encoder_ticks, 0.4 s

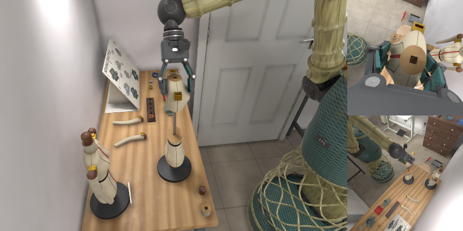R joints 157 -4 -8 85 -139 76 -99, 787 -127 1201, 8 54 -84, 99 -14 1, 75. Torso joints 485. Base. Camera 953 426 1614, -20 -71 -67, -96 27 0
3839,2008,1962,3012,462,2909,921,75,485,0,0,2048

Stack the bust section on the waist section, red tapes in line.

3830,2009,1964,3036,468,2882,901,62,485,0,0,2048
